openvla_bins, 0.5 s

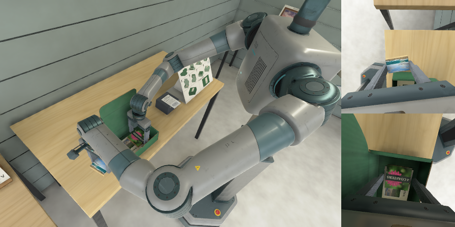R -183 125 1035, -15 67 72, 77 54 -35, 104. L -295 221 782, -14 67 73, -87 -44 24, 74. Base. Camera 910, 14 -67 -73

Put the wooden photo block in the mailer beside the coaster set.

174 67 99 128 128 128 207 153 98 169 127 138 138 126 128 128 128
